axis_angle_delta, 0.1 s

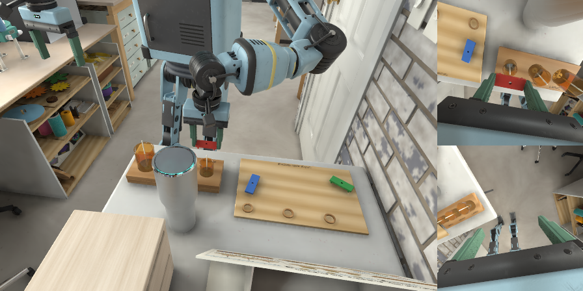R 418 -155 332, 0 0 -100, 0 -100 0, 110. L 405 251 152, 1 -2 -100, 22 -98 2, 57. Base. Camera 915 471 620, -71 -26 -65, -35 94 2

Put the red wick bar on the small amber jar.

right position: 0.0 0.0 0.0
left position: 0.0 0.0 -0.9; gripper: 4.6
base: 0.0 0.0 0.0
